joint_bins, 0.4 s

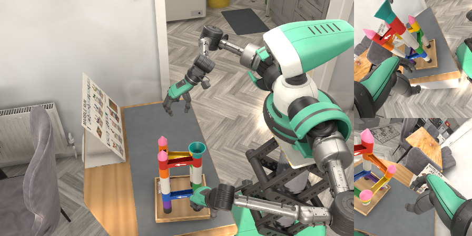R joints 113 49 -83 122 71 -89 73, 473 -100 1067, 1 1 -100, 100 0 1, 46, tips 15 17 125, 24 77 125, 6 78 125, -10 40 66, -21 39 60. L joints 77 81 -68 108 114 -65 -50, 454 284 935, 1 0 -100, -34 94 0, 46, tips 15 -16 124, 24 -77 125, 7 -77 125, -10 -40 66, -22 -39 60. Torso joints 225. Base. Camera 647 967 1942, -12 -76 -64, -98 19 -4

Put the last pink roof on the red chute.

120 159 129 150 124 135 120 121 128 128 128 128 128 128 128 128 128 128 128 128 128 128 128 128 128 128 128 128 128 128 124 128 128 128 128 128 128 128 128 128 128 128 128 128 128 128 128 128 128 128
